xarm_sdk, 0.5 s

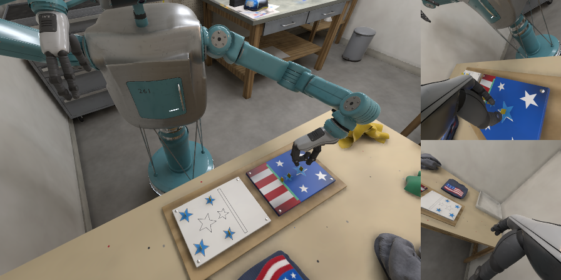R 359 -130 353, 0 0 -100, 100 0 0, 96, tips 15 -12 123, 21 106 124, 4 106 125. L 479 468 67, 17 7 -98, 7 99 9, 10, tips 15 -29 124, 15 -65 126, 6 -43 74. Camera 826 137 615, -66 6 -75, 12 99 -2
right.set_servo_cartesian([359.1, -130.1, 353.5, -180.0, 0.0, 90.0])
right.set_gripper_position(850)
right.move_thumb(15.0, -12.0, 123.1)
right.move_index(21.2, 105.6, 124.2)
right.move_middle(4.0, 106.3, 125.3)
left.set_servo_cartesian([479.3, 467.9, 66.7, 174.9, 9.7, 175.2])
left.set_gripper_position(88)
left.move_thumb(15.4, -29.0, 124.2)
left.move_index(15.1, -64.6, 125.6)
left.move_middle(6.5, -43.4, 73.8)

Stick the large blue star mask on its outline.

right.set_servo_cartesian([359.1, -130.2, 353.5, -180.0, 0.0, 90.0])
left.set_servo_cartesian([479.2, 468.1, 39.3, 174.9, 9.7, 175.2])
left.set_gripper_position(87)
left.move_thumb(15.4, -28.3, 124.4)
left.move_index(15.7, -63.9, 125.2)
left.move_middle(6.4, -43.5, 74.0)
